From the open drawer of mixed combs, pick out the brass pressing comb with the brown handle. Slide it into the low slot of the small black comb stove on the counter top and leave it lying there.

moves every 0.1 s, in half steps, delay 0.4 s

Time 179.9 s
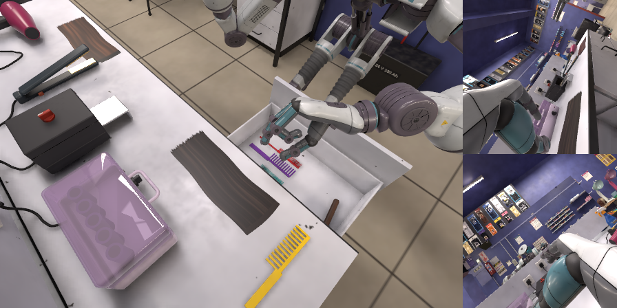C559 R455579447507513401405470489119t521486652i530630654m506630655e504685542 L527615325439571464579551465021t522471654i522413655m508446593e693603332

L559538505491504462500
L560542503493504461500
L559546498492504460500
L559552491492502460500
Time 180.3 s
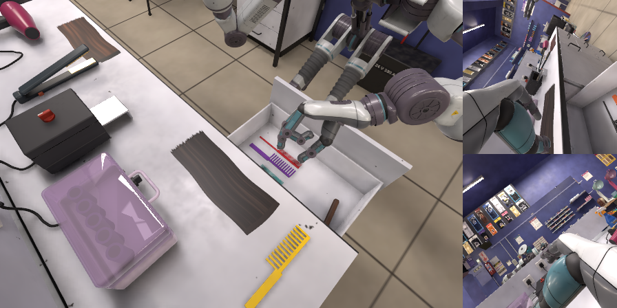C559 R455579447507513401405470489119t521486652i530630654m506630655e504685542 L539623327457580459587525456021t522471654i522413655m508446593e696598333

L559560486493502461500
L559570479493500461500
L557578473493500461500
L552584469493500461500
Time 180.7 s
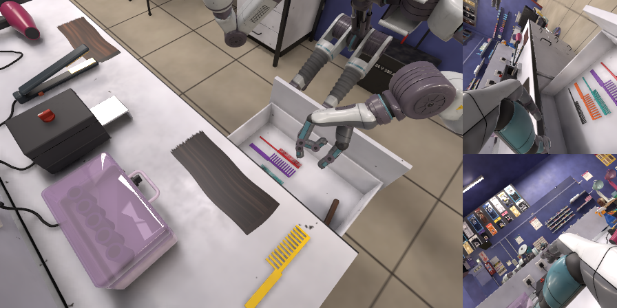C559 R455579447507513401405470489119t521486652i530630654m506630655e504685542 L553633328478586454588497452021t522471654i522413655m508446593e698596334

L549590469494498463500e482514491
L543592468494498470500
L537590470496498476500
L529588478498498482500
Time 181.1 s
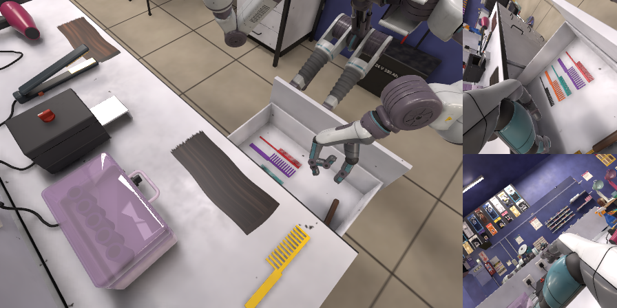C559 R455579447507513401405470489119t521486652i530630654m506630655e504685542 L566648323501586449582470452021t522471654i522413655m508446593e697597333

L519582482498500489500
L511578488
L505574494
L505564497
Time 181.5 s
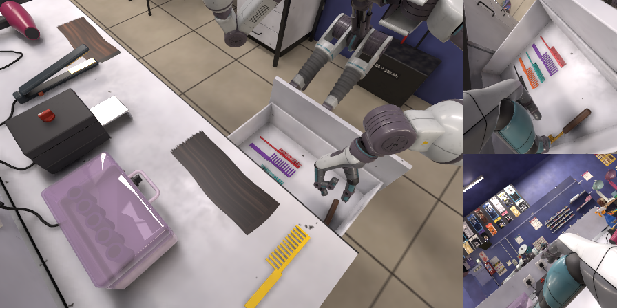C559 R456579447507513401405470489119t521486652i530630654m506630655e504685542 L576668316519582447575453453021t522471654i522413655m508446593e695601332

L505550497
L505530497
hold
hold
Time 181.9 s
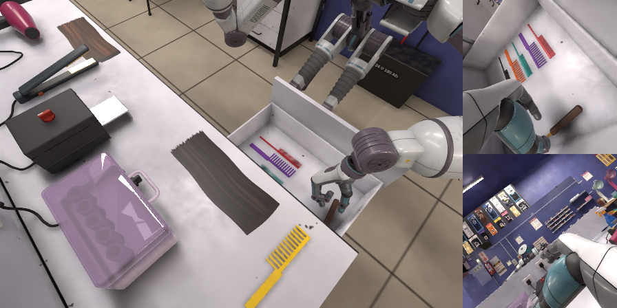C559 R455579447507513401405470489119t521486652i530630654m506630655e504685542 L579684314522581446573450454021t522471654i522413655m508446593e694605333

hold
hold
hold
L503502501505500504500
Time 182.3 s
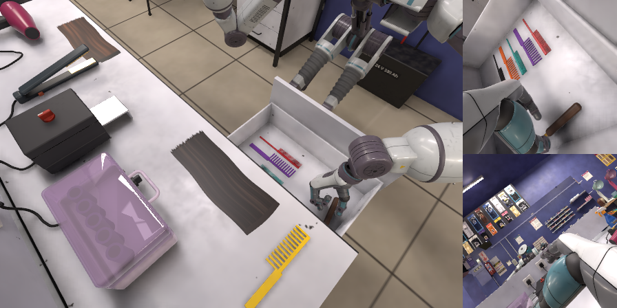C559 R455579447507513401405470489119t521486652i530630654m506630655e504685542 L579690313522581446573450454021t522471654i522413655m508446593e694607333

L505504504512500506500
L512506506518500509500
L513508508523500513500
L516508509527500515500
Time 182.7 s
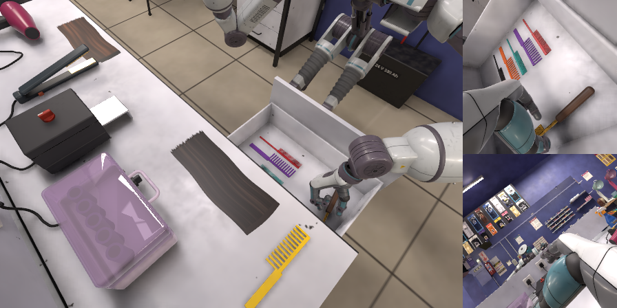C559 R455579447507513401405470489119t521486652i530630654m506630655e504685542 L579690313521582446573450453021t522471654i522413655m508446593e694607333

L518510509527500515500
L518514509527500515500
L516518506523500513500
L514524503516500509500
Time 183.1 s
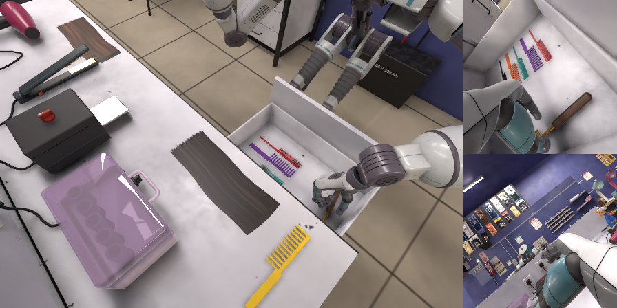C559 R455579447507513401405470489119t521486652i530630654m506630655e504685542 L581691315515590459577463447021t522471654i522413655m508446593e698605335

L512526499
L507518500
L502506499
hold
